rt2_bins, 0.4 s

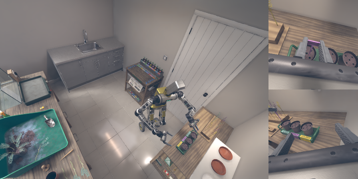R 568 -209 187, 61 75 -26, 77 -63 0, 110. L 561 196 175, 81 30 -50, 34 -94 -2, 29. Base. Camera 805 -892 1475, -62 30 -73, 33 94 11

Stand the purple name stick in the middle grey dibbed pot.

0 128 128 128 128 128 128 0 163 72 126 128 127 122 196 128 128 128
